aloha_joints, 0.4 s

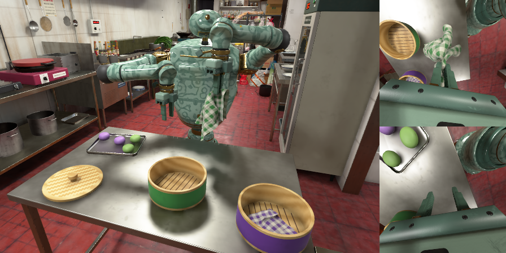R joints 95 48 -82 132 129 -117 63, 372 -172 154, -1 1 -100, -86 51 1, 45. L joints 128 14 -98 79 155 -115 151, 506 40 317, 0 0 -100, -74 67 0, 9. Torso joints 275. Base. Camera 1356 -50 554, -91 -2 -42, -2 100 1
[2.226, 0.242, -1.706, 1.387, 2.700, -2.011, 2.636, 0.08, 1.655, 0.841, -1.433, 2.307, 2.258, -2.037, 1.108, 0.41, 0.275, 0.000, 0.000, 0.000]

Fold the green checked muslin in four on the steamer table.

[2.226, 0.242, -1.706, 1.387, 2.700, -2.011, 2.636, 0.04, 1.655, 0.841, -1.433, 2.307, 2.258, -2.037, 1.108, 0.41, 0.275, 0.000, 0.000, 0.000]
